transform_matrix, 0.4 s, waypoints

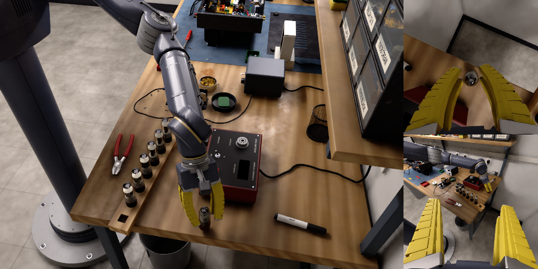R 380 -376 1156, 54 77 -36, 79 -60 -11, 110. L 793 -109 859, 36 -30 -89, -64 -77 0, 37. Camera 1008 -489 1609, -36 60 -72, 86 51 0
right matrix: 0.300 0.789 0.535 0.380 0.222 -0.604 0.766 -0.376 0.928 -0.111 -0.356 1.156; gripper: 0.110
left matrix: 0.684 -0.636 0.357 0.793 -0.562 -0.772 -0.299 -0.109 0.465 0.004 -0.885 0.859; gripper: 0.037

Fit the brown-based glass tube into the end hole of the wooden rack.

right matrix: 0.300 0.790 0.535 0.379 0.222 -0.604 0.766 -0.376 0.928 -0.111 -0.356 1.156
left matrix: 0.684 -0.636 0.359 0.793 -0.561 -0.772 -0.299 -0.109 0.467 0.003 -0.884 0.856; gripper: 0.013
